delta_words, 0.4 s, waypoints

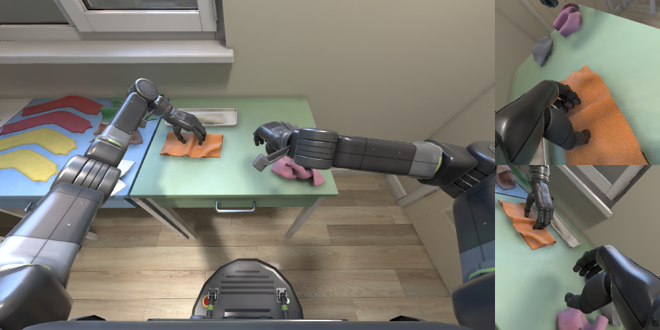R 48 410 346, -12 96 24, -40 -26 88, 41, tips 15 19 124, 21 75 125, 4 75 125, -12 75 122, -28 77 109. L -222 511 475, -1 100 1, -100 -1 4, 50, tips 15 -16 124, 21 -81 125, 4 -81 125, -12 -79 121, -28 -80 109. Base. Head 0 48. Camera 1291, 0 82 58, 100 0 0

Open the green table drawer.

R right 0 close 1t500500500i500500500m500500500r500500500l500501500 L down 4 tipaway 0 close 28t501483498i500512499m500509499r500507500l500507500 B500500500 E501500
